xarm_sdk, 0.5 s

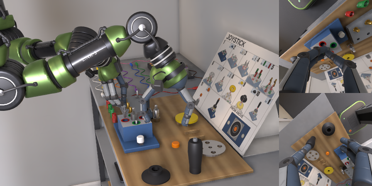R 519 -280 181, -7 4 -100, -86 50 7, 76, tips 0 -47 146, 12 46 147, -12 46 147. L 450 -29 131, 25 -9 -96, 65 75 10, 0, tips 0 8 145, 12 -3 145, -12 -9 147. Base. Camera 272 -1111 601, 20 91 -37, 97 -23 -6
right.set_servo_cartesian([518.9, -279.7, 180.9, 175.8, -0.1, -120.2])
right.set_gripper_position(515)
right.move_thumb(0.0, -47.3, 145.6)
right.move_index(11.5, 46.2, 146.7)
right.move_middle(-11.5, 46.3, 146.5)
left.set_servo_cartesian([449.6, -28.7, 131.4, 174.2, 14.4, 137.8])
left.set_gripper_position(0)
left.move_thumb(0.0, 8.1, 144.8)
left.move_index(11.5, -3.1, 145.0)
left.move_middle(-11.5, -8.9, 146.6)
base.move(0.0, 0.0, 0.0)

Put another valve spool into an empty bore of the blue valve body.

right.set_servo_cartesian([518.9, -279.4, 181.0, 175.8, -0.1, -120.3])
right.set_gripper_position(518)
right.move_thumb(0.0, -47.6, 145.4)
right.move_index(11.5, 46.6, 146.5)
right.move_middle(-11.5, 46.4, 146.5)
left.set_servo_cartesian([449.2, -34.8, 128.5, 174.3, 14.6, 138.2])
left.move_thumb(0.0, 4.4, 142.9)
left.move_index(11.5, -2.2, 144.7)
left.move_middle(-11.5, -2.2, 143.8)
base.move(0.2, 0.0, 0.0)
